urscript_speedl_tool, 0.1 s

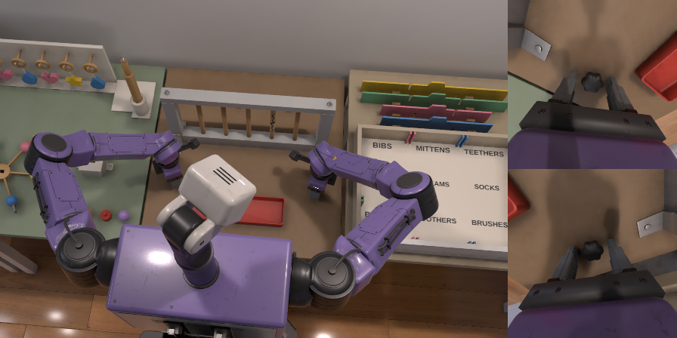R 183 1628 637, 0 100 0, 33 0 94, 56. L -254 1629 674, 0 100 0, 35 0 -94, 56. Base. Camera 1648, -1 92 39, 100 1 0

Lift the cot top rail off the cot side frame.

speedl(in_tool([0.000, 0.000, -0.086, 0.00, 0.00, 0.00]), a=5) # right
rq_move(103) # right
speedl(in_tool([0.000, -0.001, -0.083, 0.00, 0.00, 0.00]), a=5) # left
rq_move(103) # left
set_base([0.000, 0.000, 0.00])
